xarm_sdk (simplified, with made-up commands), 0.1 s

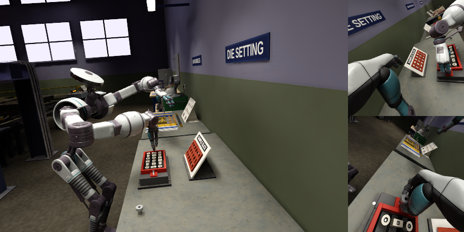R 615 -99 969, 0 0 -100, -7 100 0, 23, tips 23 37 153, 33 82 154, 9 78 154. L 656 149 1186, 15 -13 -98, -75 63 -19, 119, tips 21 37 138, 30 -152 138, 5 -152 139. Base. Camera 1044 -1515 1497, -18 96 -22, 98 17 -8
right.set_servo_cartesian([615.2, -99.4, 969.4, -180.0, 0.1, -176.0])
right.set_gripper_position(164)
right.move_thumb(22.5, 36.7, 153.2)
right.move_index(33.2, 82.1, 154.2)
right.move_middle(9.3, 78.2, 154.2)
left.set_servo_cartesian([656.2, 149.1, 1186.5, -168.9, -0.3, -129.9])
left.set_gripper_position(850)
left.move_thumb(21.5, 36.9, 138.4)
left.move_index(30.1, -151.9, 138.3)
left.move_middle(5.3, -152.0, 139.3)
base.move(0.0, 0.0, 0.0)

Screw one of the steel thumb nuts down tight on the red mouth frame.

right.set_servo_cartesian([615.2, -99.4, 964.4, -180.0, 0.1, -176.0])
right.set_gripper_position(59)
right.move_thumb(24.4, 53.0, 149.0)
right.move_index(31.9, 73.2, 151.6)
right.move_middle(8.3, 70.9, 151.5)
left.set_servo_cartesian([656.1, 149.1, 1186.5, -168.9, -0.3, -129.9])
left.move_thumb(21.4, 37.1, 138.3)
left.move_index(29.9, -151.9, 137.5)
left.move_middle(5.4, -151.9, 139.3)
